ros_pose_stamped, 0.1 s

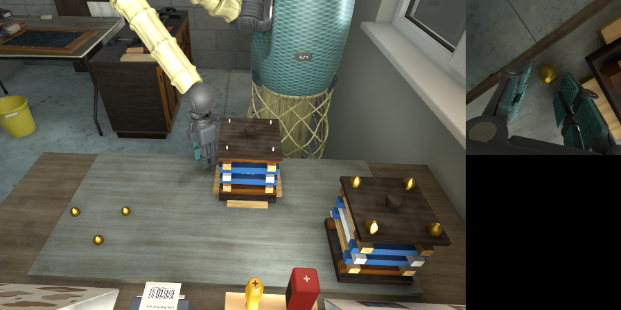R 557 -321 859, 0 0 -100, 74 67 0, 42. Base. Camera 1261 -151 1514, -74 -8 -67, -11 99 0
pose: {position: {x: 0.5571, y: -0.3212, z: 0.8594}, orientation: {x: -0.405, y: -0.914, z: 0.000, w: 0.000}}
gripper: {position: 0.0418}
base: {forward: 0.0000, left: 0.0000, turn_left: 0.000}

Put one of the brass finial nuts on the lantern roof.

pose: {position: {x: 0.5573, y: -0.3218, z: 0.8588}, orientation: {x: -0.405, y: -0.915, z: 0.000, w: 0.000}}
gripper: {position: 0.0018}
